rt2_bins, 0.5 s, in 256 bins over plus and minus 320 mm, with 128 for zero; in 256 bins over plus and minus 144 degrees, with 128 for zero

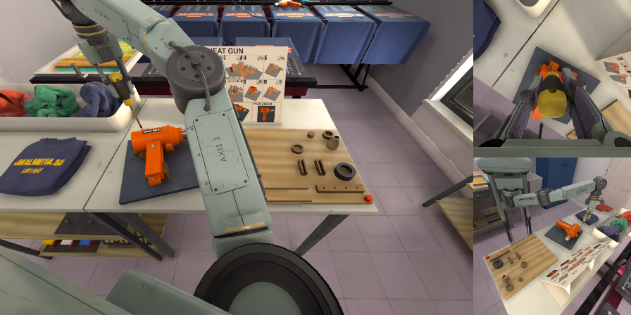R 601 536 238, 3 4 -100, 89 -46 0, 30. Base. Head 20 50. Camera 229 26 536, 60 22 -77, 34 -94 0

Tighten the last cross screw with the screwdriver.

0 126 128 128 128 128 183 209 128 128 128 128 128
